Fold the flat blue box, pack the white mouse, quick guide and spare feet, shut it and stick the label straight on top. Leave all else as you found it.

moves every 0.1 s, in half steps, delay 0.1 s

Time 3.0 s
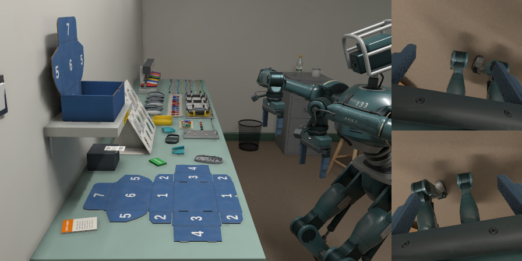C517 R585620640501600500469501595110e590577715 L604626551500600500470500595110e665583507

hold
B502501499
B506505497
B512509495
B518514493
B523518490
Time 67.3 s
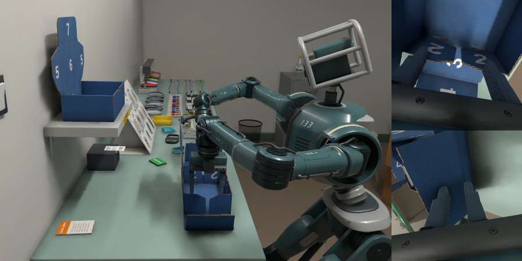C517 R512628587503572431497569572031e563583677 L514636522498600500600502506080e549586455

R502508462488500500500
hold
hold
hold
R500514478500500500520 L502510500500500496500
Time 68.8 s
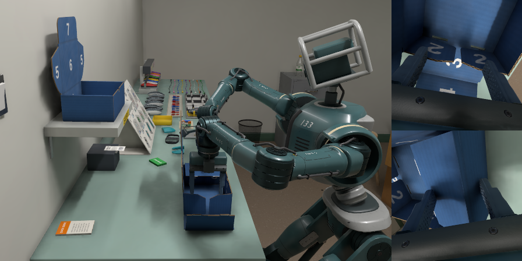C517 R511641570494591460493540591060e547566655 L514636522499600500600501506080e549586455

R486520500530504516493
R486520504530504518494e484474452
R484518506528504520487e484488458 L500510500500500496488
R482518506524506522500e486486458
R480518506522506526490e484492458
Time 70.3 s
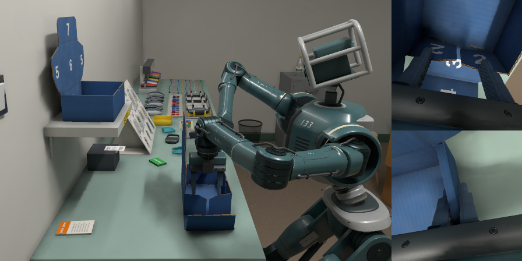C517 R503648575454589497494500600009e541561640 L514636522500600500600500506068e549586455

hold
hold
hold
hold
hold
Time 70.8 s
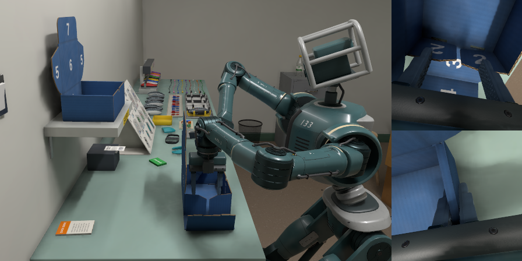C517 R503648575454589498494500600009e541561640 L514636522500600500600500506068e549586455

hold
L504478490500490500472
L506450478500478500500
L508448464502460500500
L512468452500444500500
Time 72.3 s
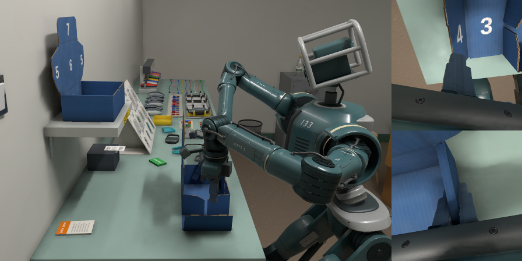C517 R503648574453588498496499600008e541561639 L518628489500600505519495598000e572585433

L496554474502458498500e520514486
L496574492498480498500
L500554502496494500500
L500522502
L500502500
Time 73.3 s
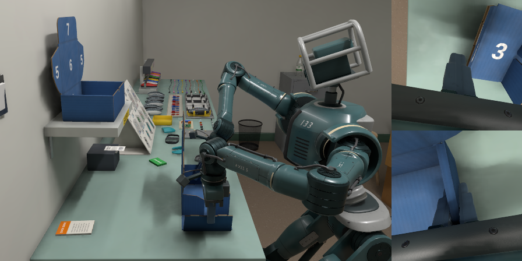C517 R503648574453588499496499600009e541561639 L515640490500599513495487599000e572589433

L492514570528502502500
L500534536
L502552498498500500500
L502562478486500500500e496510502
L500558478482500500500e492502506
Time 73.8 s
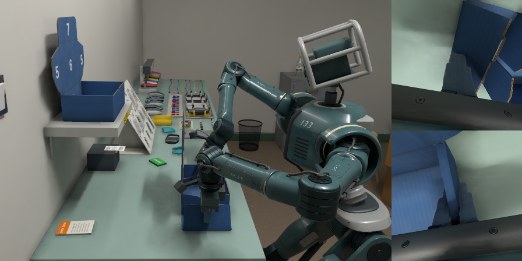C517 R503648574453588499496499600009e541561639 L515649497499598520496480598000e570593434

L500538492486500500500e488502508
L500514504
L500490510
L500476510
L498460516
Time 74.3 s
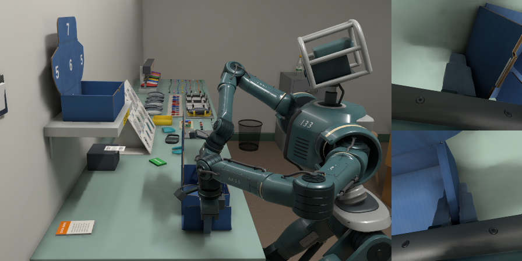C517 R503648575453588498495499600009e541561640 L515652496499599513495487599000e568593435

L498448524504500500500
L498446536508500500500
L498452540512500500500
L498470532512502502500
L498492516
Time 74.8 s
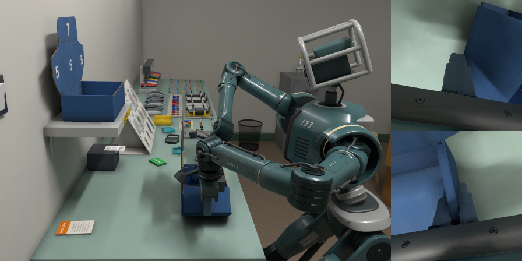C517 R503648575453588499496499600009e541561640 L514640502499598518495482598000e566590437

hold
L498502506502500500500
L498502508504500500500
L498496522518500500500
L496490534530500502500
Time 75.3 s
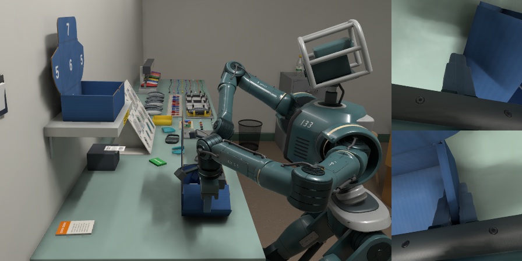C517 R503648575453588499496499600009e541561640 L514639503499597523496477597000e567590436

L496494534532500502500
L496500526526500500500
L496504520522500500500
L496506520522500502510
L496508522528500502507
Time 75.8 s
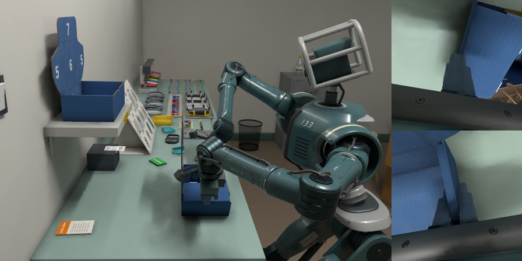C517 R503648575453588499496499600009e541561640 L514636509498589545496455589000e570594434

L496508524534500500516e518518488
L498510522538500500500
L498512520536498500524
L498502520522498500500
L496490524508498500520
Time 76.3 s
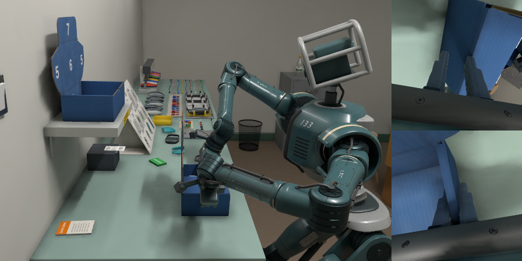C517 R503648575453588499496499600009e541561640 L514637514497572569496431572030e575599431

L496482528502500500500
L498484526500500500519
L498490526
L498498528500500500517
L500508530496500500500
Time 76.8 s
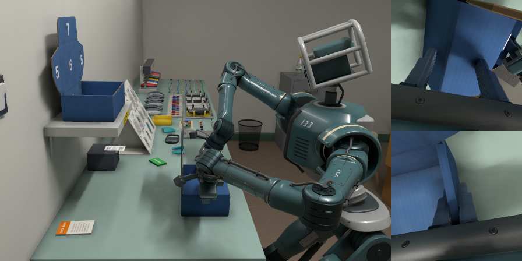C517 R503648575453588499496499600009e541561639 L513633521497572569496431572066e571598433

L500518526492500500500
L498520520482500502500
L496520510472500506497
L494518504466500508500e470470524
L494520502466498508495e468466528
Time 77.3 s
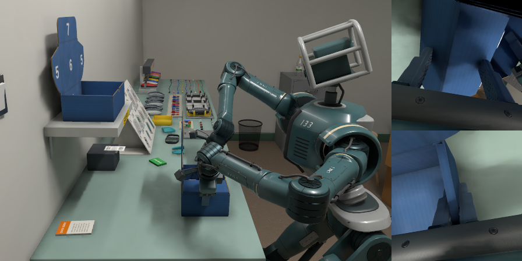C517 R503648574453588499496499600009e541561639 L513638525494584554498446584067e564595438

L492520500466498508500e472472524
L490518498468496510494
L488516498468496514495
L488518498468496516493
L488520496470496516494
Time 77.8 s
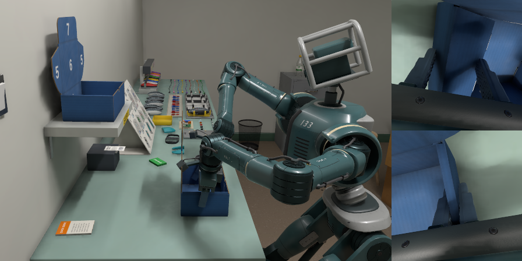C517 R503648575453588499496499600009e541561639 L510643525484595526499474596058e557588445

L486518494472496518490
L484518494472494520490
L482516492474494524487
L478514490480494528500
L478512488486496528490
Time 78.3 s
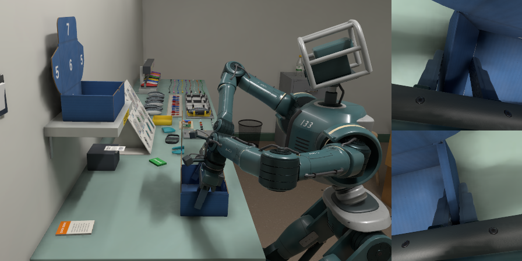C517 R503648575453588499497499600009e541561639 L506647523464593502497497600037e551585452

L486506488494496520463e500496502
L492504490498498510500
L494504494500500506500
L494504496500500506500
hold
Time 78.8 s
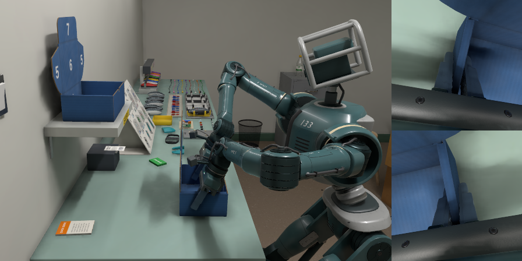C517 R503648575452588499497499600009e541561639 L504647520454589499497499600010e553585450

hold
hold
hold
hold
hold
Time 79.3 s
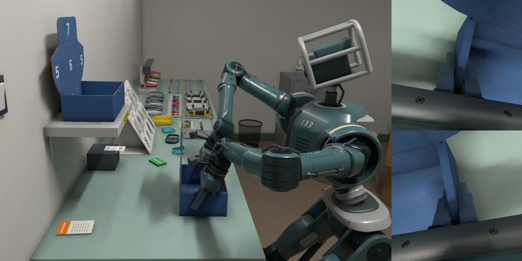C517 R503648575452588499497499600009e541561639 L504647520454589499497500600009e553585450

hold
hold
hold
hold
R500504496498496498507 L494504502500496502507
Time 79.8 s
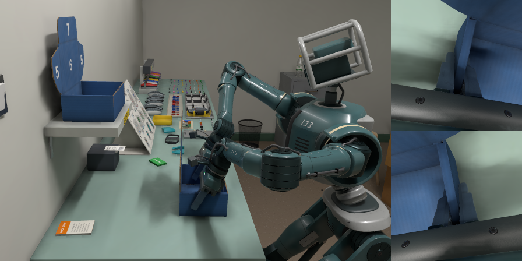C517 R503648575452588499497499600009e541561639 L504647520454589499497500600008e553585450

R502514496 L496514502
R502524496 L496524502
R502536496 L496536502500498500507
R502542496498496498507e486536504 L498544502
R500540496498496496500e486540510 L498542502
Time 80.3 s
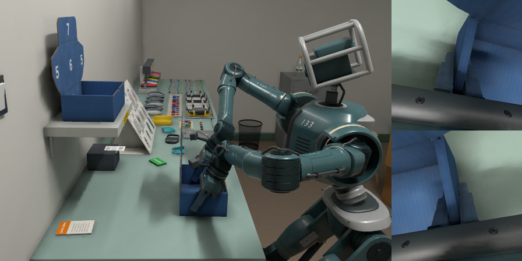C517 R503651575452588500497499600010e539564639 L504650520452587499496499600010e552587450

R500540496e486540508 L500540504
R498538496 L498538502
hold
hold
L498532502498500500507
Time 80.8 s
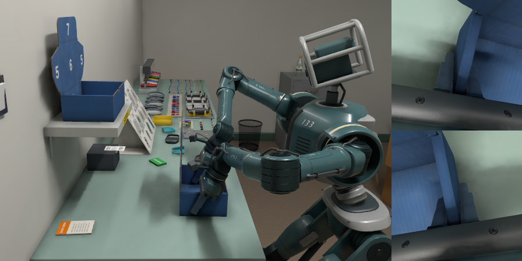C517 R503652575454589500498499600010e539566640 L504651520454589499495499600010e552587451

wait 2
R496534498498496502509 L496532502498500500509
R496536498
L496532502
R496536498498496504510 L496534502498500502510
R496538498
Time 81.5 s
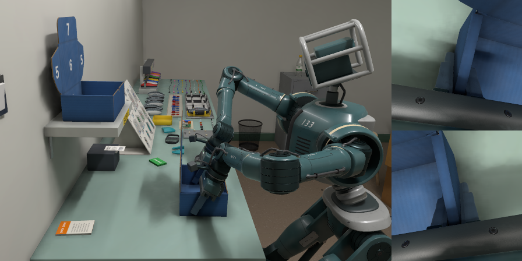C517 R503652575455589499497500600015e539567641 L504651520454589499496499600014e552587451

hold
R494504500500500498500 L494506500500500498500
hold
L492504498
hold
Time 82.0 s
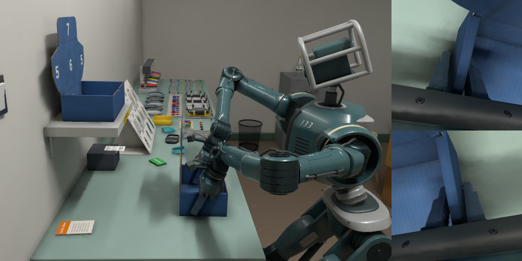C517 R503652574458591496495502600021e539567642 L504651520457590500497499600020e552587451

hold
R496500500502502508503 L500500502498500504504
R494492500504504510524 L500492504498502506525
R496478498504504508500 L500476508498502506500
R496466494502502508500 L498464506
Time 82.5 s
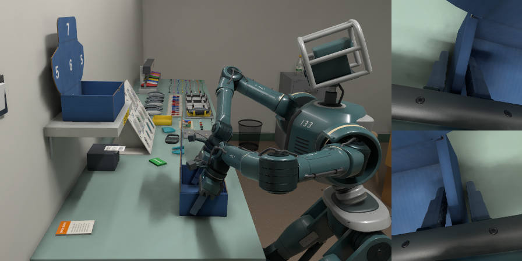C517 R502651574454589499497500600037e539565640 L504650520454589499497500600033e552586451

R498474498 L500474504500500502500
R498490500
hold
hold
R498472498 L496470502
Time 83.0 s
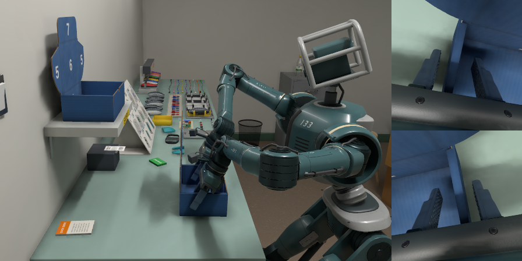C517 R502646573451587499498499600045e540563640 L503645521452588498497500600045e552585451

R494442496500500498500 L492440504
R492426496 L490424504e506460504
R498432500500500496500 L496430500500500498500e508462502
R522446526500500492500 L526446482500500492500e522474482
R550462554500498488500 L558462458502498486500e540484462
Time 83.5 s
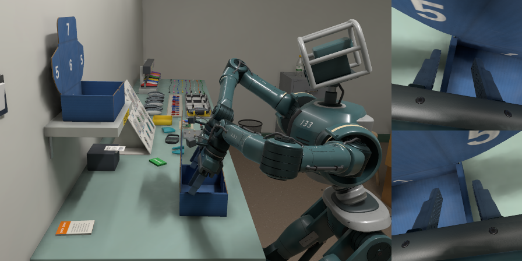C517 R501631573454589499497500600045e546556645 L503630521453588499497500600045e555577450

R566470568500498484500 L574470448502498484500e554486448
R568470568500498484500 L576470448500498484500e554492450
R566470570500498484500 L576472446500498484500e558496452
R566472570502500484500 L578472446500498484500
R568472570502500484500 L578470446500498484500
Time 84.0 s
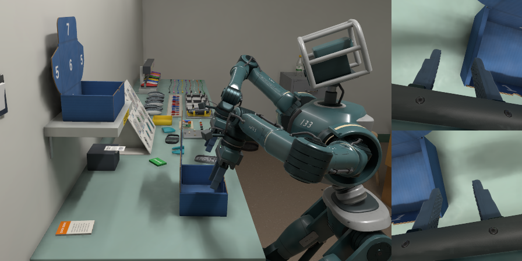C517 R518622591466594498496501600045e562558665 L522621508466594499496500600045e570575437

R568470570502498484500 L576470446500498482500
R566470570502498484500e570530558 L576470446500498482500
R566470570502500482500e568534552 L576470446500498482500
R566470570502500482500e564544548 L578470446500498484500
R562472566502500484500e556548540 L572472450500498484500
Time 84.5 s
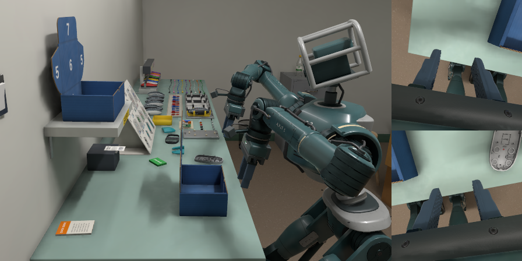C517 R536613610480598498495501600045e580567681 L543613494480598499494500600045e588577427

R540484542e536532524 L546484468
R514496516502500496500
L500502496500500498500
R498500502
L500500500
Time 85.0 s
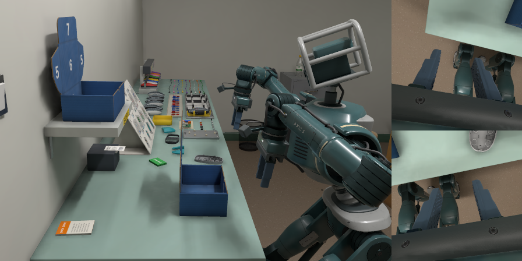C517 R543610617486599499494500600045e584571684 L550610488486599499494500600045e593579425

hold
B499499501
B499498502
B498496503
B496494504
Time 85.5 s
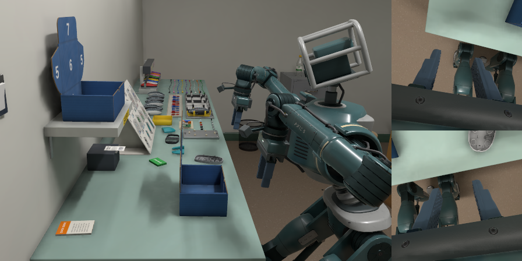C517 R543610618486599499494500600045e584571685 L551610488486599499493500600045e594579426

B495492505
B494490506
B494489508
B492487509
B491485510
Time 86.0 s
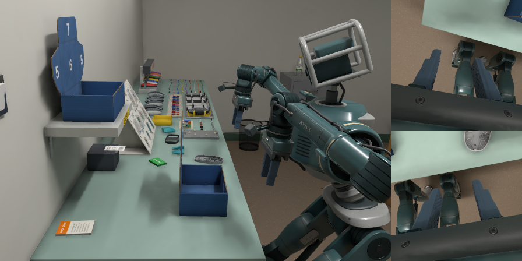C517 R544610621486599499491500600045e584571689 L556610492486599499491500600045e600579431

B490483511
B490482512
B489481514
B488479515
B487477516
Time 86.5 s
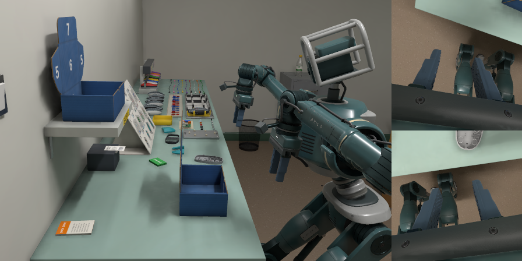C517 R546610628486599498486500599045e583571698 L564610500486599498486500599045e611579441

B486476516
B485474517
B484473518
B483471520
B483470521
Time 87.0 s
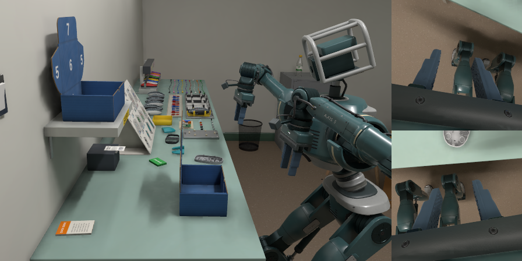C517 R549610638486599497480500598045e580571709 L575610511486599497480500598045e626579455

B482469521
B481468522
B481467523
B481466524
B480464524
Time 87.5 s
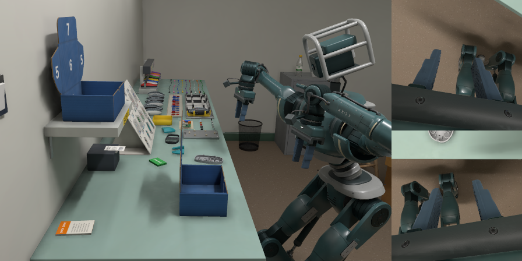C517 R551610649486599496472500596045e576571724 L588610525486599496471500596045e643579474

B479463524
B478463525
B478462526
B478461527
B478460527
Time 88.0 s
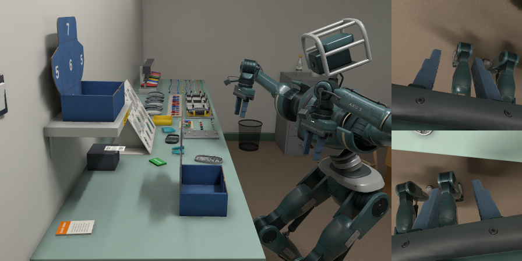C517 R552610663487599495463500593045e570571740 L601610543487599495462500593045e660579497

B477460527
B477459528
B476459528
B476458528
B476458528
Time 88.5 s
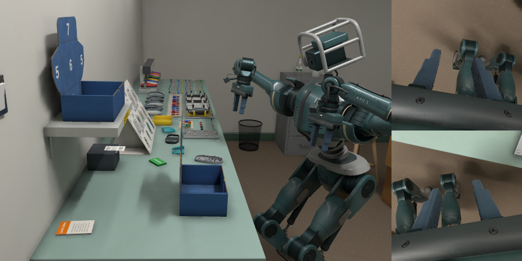C517 R552610679488599493453500589045e562571756 L613610564487599493453500588045e677579524

B476458529
B476458529
B476457529
B476457529
B476458529
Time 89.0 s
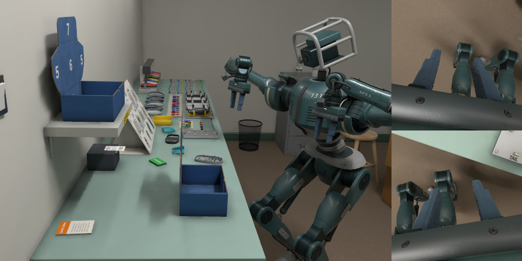C517 R550610694488599492444500583045e552571773 L623610587488599492444500583045e691579554

B477458529
B477458528
B476458528
B476459528
B477459528
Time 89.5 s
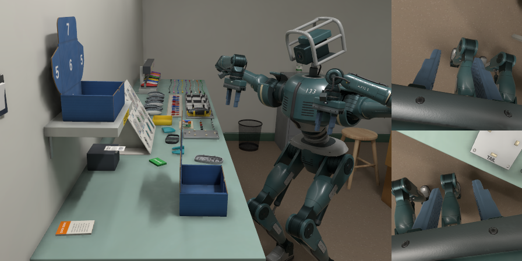C517 R547610709489599491436500577045e540571787 L630610610489599491435500576045e701579585

B477460528
B477460527
B478461527
B478461526
B479462526
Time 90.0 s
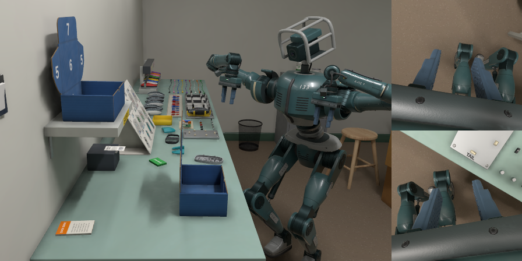C517 R542610723490599490428500570045e528571800 L635610633490599490428500569045e708579615

B479464525
B480465524
B480465523
B481466523
B481467522
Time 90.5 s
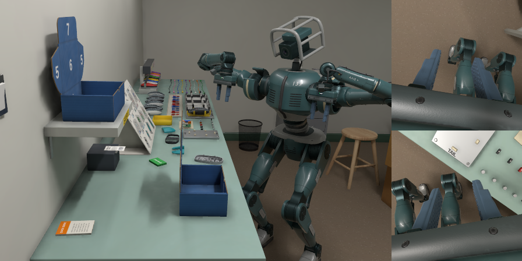C517 R536610735491599489422500563045e515571811 L637610654491599489422500563045e712579643

B482469521
B483470521
B483472520
L500500500 B484473519
B485474517
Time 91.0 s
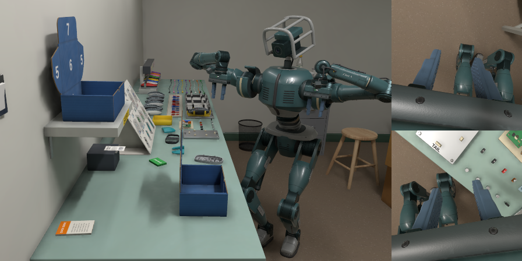C517 R531610745492599488418500557045e504571818 L638610671492599488418500557045e713579666

B486475517
B487477516
B487479515
B488480513
B489482512
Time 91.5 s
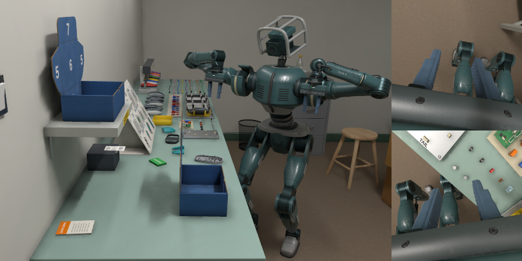C517 R527610752493599488415500552045e496571824 L638610684492599488414500552045e713579683

B491483511
B491485511
B492487509
B493489508
B495490507
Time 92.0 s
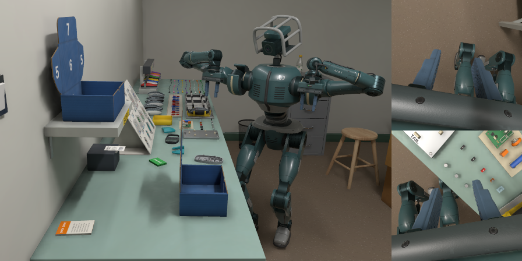C517 R524610756493599488413500549045e490571827 L637610693493599487413500549045e712579695

B495492506
B496494504
B497496503
B499497502
hold
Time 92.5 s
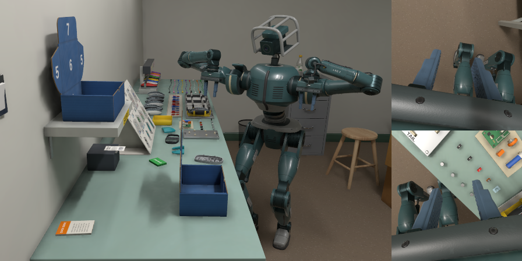C517 R522610758493599488412500548045e488571828 L637610696493599487412500547045e712579699

hold
hold
R458506512496526500537
R414514524494552500500
R394518532492564500500
